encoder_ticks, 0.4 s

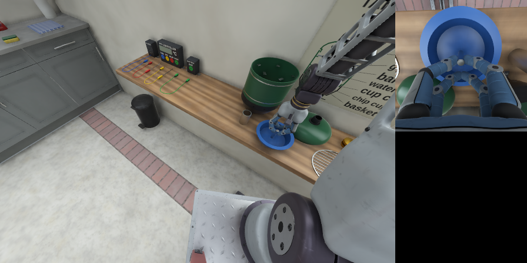R joints 16 27 129 1 25 -78, 649 -113 64, 0 0 -100, 48 88 0, 8, tips 18 -12 146, 18 12 146, -18 5 146, -18 -5 146. Torso joints 479. Camera 248 199 559, 56 7 -82, 13 -99 0
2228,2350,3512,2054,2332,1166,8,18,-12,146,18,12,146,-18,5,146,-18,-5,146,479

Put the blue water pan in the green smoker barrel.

2237,2222,3494,2052,2479,1160,0,18,7,137,18,-15,131,-18,-23,129,-18,23,129,479
